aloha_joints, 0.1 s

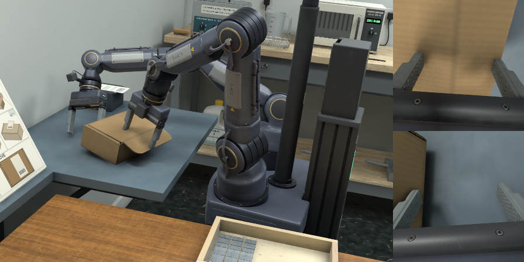R joints -25 72 -7 33 22 82 -64, 586 142 40, -21 52 -83, 97 -3 -26, 100. L joints -23 1 -7 125 -29 45 -68, 378 176 76, 30 -6 -95, -94 17 -30, 90. Torso joints 329. Base. Camera -246 1470 617, 31 -89 -34, -93 -36 9
[-0.401, 0.023, -0.127, 2.175, -0.508, 0.781, -1.195, 0.82, -0.443, 1.259, -0.117, 0.581, 0.388, 1.429, -1.114, 0.91, 0.329, 0.000, 0.000, 0.000]

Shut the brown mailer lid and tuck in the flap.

[-0.394, 0.090, -0.131, 2.119, -0.488, 0.810, -1.216, 0.78, -0.444, 1.258, -0.117, 0.580, 0.388, 1.431, -1.113, 0.91, 0.328, 0.000, 0.000, 0.000]
